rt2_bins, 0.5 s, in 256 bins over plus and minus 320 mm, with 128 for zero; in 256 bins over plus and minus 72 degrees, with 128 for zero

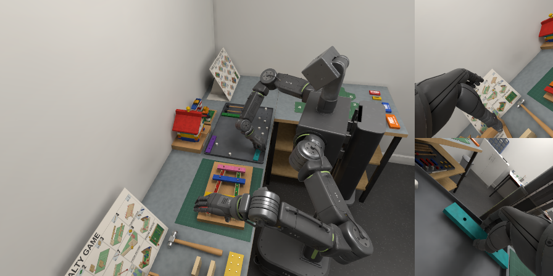R 338 -139 811, 0 0 -100, -99 -17 0, 22, tips 14 23 105, 18 58 106, 2 57 107, -8 34 56, -17 33 50. L 280 553 1179, 35 0 -94, -94 0 -35, 81, tips 13 10 103, 18 -89 104, 3 -90 105, -11 -90 102, -24 -88 86. Base. Camera 65 919 1845, 38 -65 -66, -89 -45 -7

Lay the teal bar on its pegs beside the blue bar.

0 121 149 161 128 128 101 232 128 128 128 128 128 128 128 128 128 128 128 128 128 128 128 128 128 128 128 128 128 0 128 128 128 128 128 128 128 128 128 128 128 128 128 128 128 128 128 128
